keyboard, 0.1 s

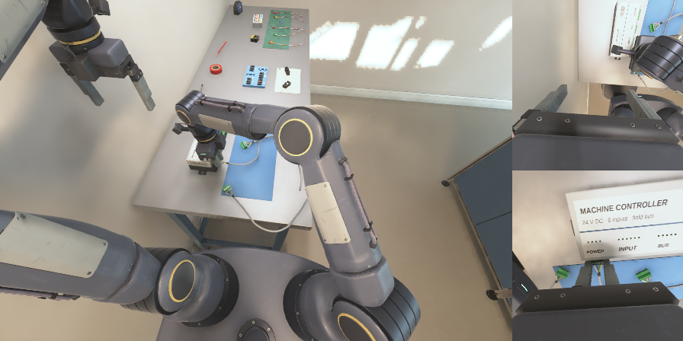R -127 579 416, 14 99 -2, 14 0 99, 20. L -289 299 373, 0 100 0, 99 0 -13, 110. Camera 1471, 0 84 54, 100 0 0

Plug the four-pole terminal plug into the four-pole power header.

R> z15
